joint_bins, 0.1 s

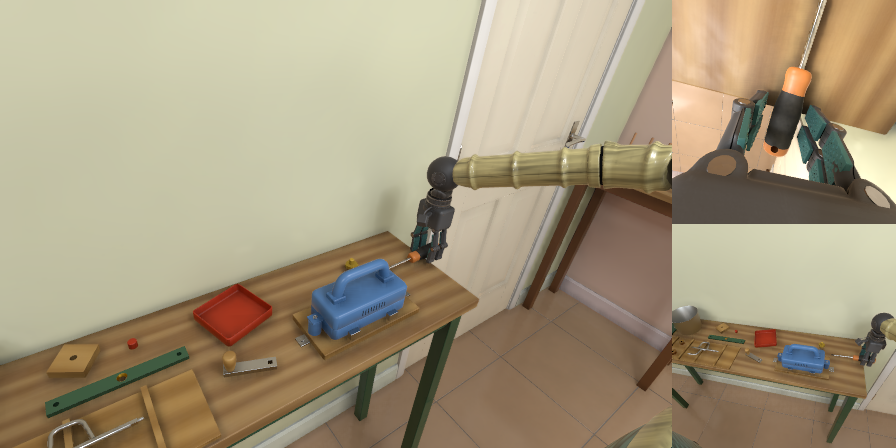R joints 119 66 42 92 -78 -69 -68, 724 -579 884, 0 1 -100, 100 -7 0, 51. Torso joints 644. Base. Camera 191 196 1514, 65 -54 -53, -60 -80 7

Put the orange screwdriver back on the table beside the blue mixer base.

128 128 128 128 128 128 128 26 128 128 128 128
